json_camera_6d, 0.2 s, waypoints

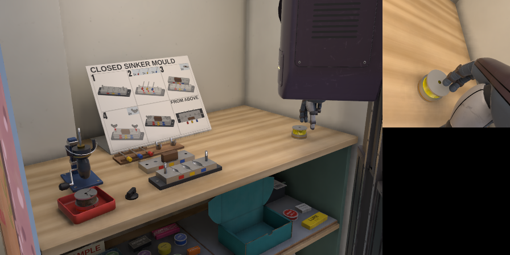R 383 -16 1169, 3 95 30, -4 -30 95, 66, tips 13 0 105, 20 78 105, 6 78 106, -8 34 55, -18 33 50. Base. Camera 422, -3 -95 -31
{"arm": {"position": [0.383, -0.016, 1.169], "rotation": [-0.999, 0.037, -0.031, -0.040, -0.303, 0.952], "gripper": 0.066, "thumb": [0.013, 0.000, 0.105], "index": [0.020, 0.078, 0.105], "middle": [0.006, 0.078, 0.106], "ring": [-0.008, 0.034, 0.055], "little": [-0.018, 0.033, 0.050]}, "base": [0.000, 0.000, 0.000]}

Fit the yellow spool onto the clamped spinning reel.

{"arm": {"position": [0.376, -0.023, 1.210], "rotation": [-0.999, 0.036, -0.012, -0.023, -0.309, 0.951], "gripper": 0.066, "thumb": [0.013, 0.000, 0.105], "index": [0.020, 0.078, 0.105], "middle": [0.005, 0.079, 0.106], "ring": [-0.008, 0.034, 0.055], "little": [-0.018, 0.033, 0.050]}, "base": [0.000, 0.000, 0.000]}
